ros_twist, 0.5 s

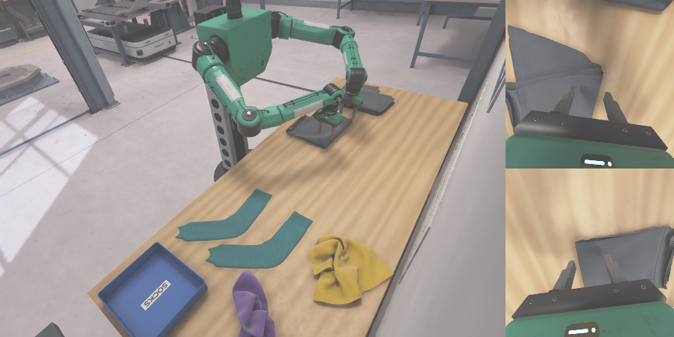R 601 -57 866, -8 1 -100, -100 1 8, 56. L 612 142 867, -8 0 -100, 100 -1 -8, 56. Base. Camera 1081 -1056 1646, -53 53 -67, 77 63 -10

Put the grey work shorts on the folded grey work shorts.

right_twist: {linear: {x: 0.009, y: -0.004, z: -0.078}, angular: {x: 0.00, y: 0.00, z: 0.00}}
right_gripper: {position: 0.053}
left_twist: {linear: {x: 0.001, y: 0.005, z: -0.078}, angular: {x: 0.00, y: 0.00, z: 0.00}}
left_gripper: {position: 0.053}
cmd_vel: {linear: {x: 0.000, y: 0.000}, angular: {z: 0.000}}
